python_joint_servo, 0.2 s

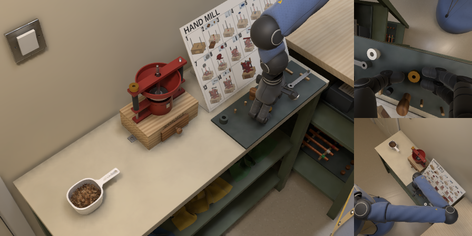R joints 93 60 -123 130 -77 -22 74, 487 -419 18, -1 -21 -98, 9 97 -21, 36, tips 0 -30 159, 15 29 160, -15 28 160. Torso joints 710. Base. Camera 243 515 1095, 34 -53 -78, -84 -55 0
arm.servo_j([1.629, 1.055, -2.155, 2.264, -1.345, -0.385, 1.299])
arm.gripper.move(0.036)
arm.move_thumb(0.000, -0.030, 0.159)
arm.move_index(0.015, 0.029, 0.160)
arm.move_middle(-0.015, 0.028, 0.160)
torso.move(0.710)
base.move(0.000, 0.000, 0.000)

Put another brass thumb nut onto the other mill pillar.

arm.servo_j([1.629, 1.077, -2.148, 2.267, -1.325, -0.380, 1.271])
arm.gripper.move(0.035)
